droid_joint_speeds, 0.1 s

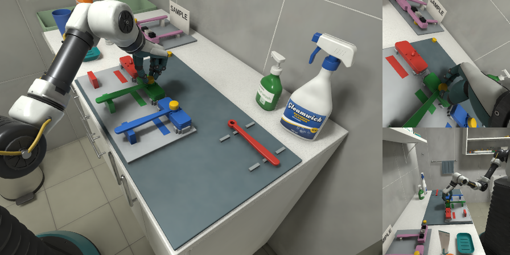R joints 27 8 92 -1 -83 14, 565 -306 85, 0 1 -100, 96 -26 0, 16, tips 15 30 124, 24 61 125, 6 61 125, -10 42 56, -22 42 51. Torso joints 449. Base. Camera 43 -618 485, 66 22 -71, 35 -93 4

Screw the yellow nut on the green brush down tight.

[0.24, -0.40, -0.57, -1.35, -0.26, 1.67, 0.98, 0.000, 0.000, 0.000, 0.000, 0.000, 0.000, 0.000, 0.000, 0.000, 0.000, 0.000, 0.000, 0.000, 0.000, 0.000, 0.000, 0.000, 0.000, 0.00]
